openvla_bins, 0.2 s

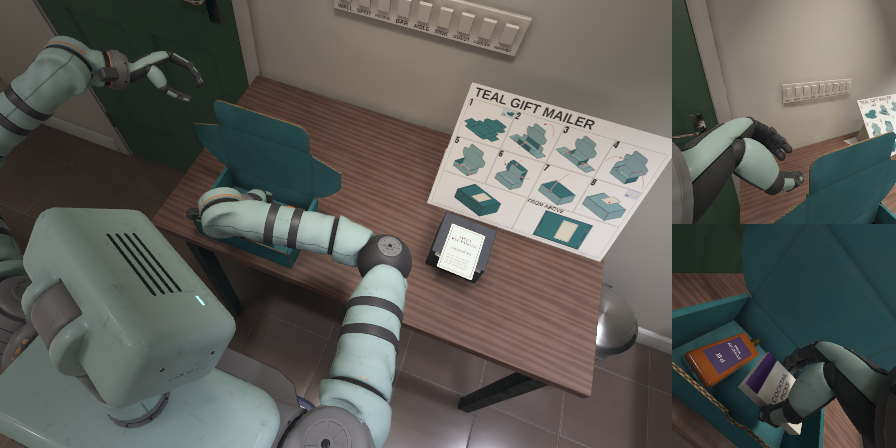R -173 -13 922, -2 49 87, 38 -80 47, 51, tips 12 7 105, 18 70 105, 3 71 105. L -276 -258 802, 69 49 54, -38 87 -31, 26, tips 12 -20 104, 18 -58 105, 3 -58 105. Base. Camera 1686, 2 -49 -87

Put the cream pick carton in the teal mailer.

128 140 150 128 128 128 114 128 128 128 128 128 128 128 128 128 128 128 128 128 128 128 81 128 128 128 128 128 128 128 128 128 128 128 128
